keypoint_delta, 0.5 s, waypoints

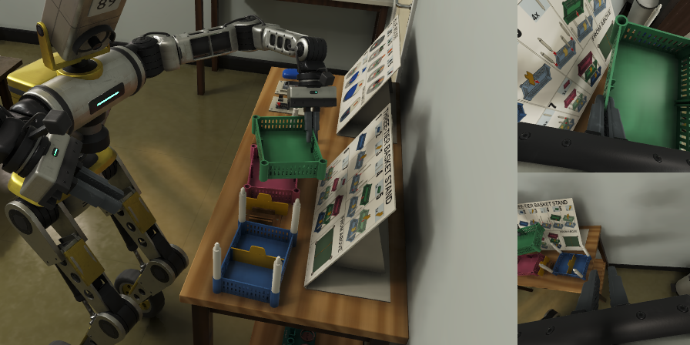R -193 513 599, 76 64 8, 10 0 -100, 15. L 160 697 1068, 5 84 -54, -100 0 -10, 3. Base. Camera 920, 3 60 80, 100 -4 0

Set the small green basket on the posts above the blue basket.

R500500500500500500500500500 L483523314459501511449501497
